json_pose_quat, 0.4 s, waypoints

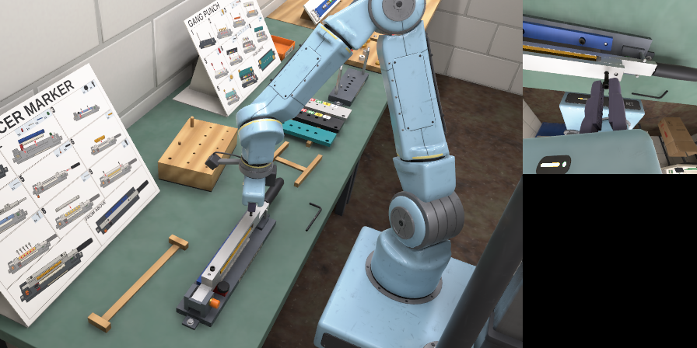R 403 73 967, 0 0 -100, 39 -92 0, 9. Base. Camera 85 862 1717, 28 -73 -62, -90 -42 9
{"arm": {"position": [0.403, 0.073, 0.967], "rotation": [0.000, 0.980, 0.197, 0.000], "gripper": 0.009}, "base": [0.000, 0.000, 0.000]}

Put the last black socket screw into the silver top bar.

{"arm": {"position": [0.403, 0.073, 0.960], "rotation": [0.000, 0.981, 0.197, 0.000], "gripper": 0.000}}
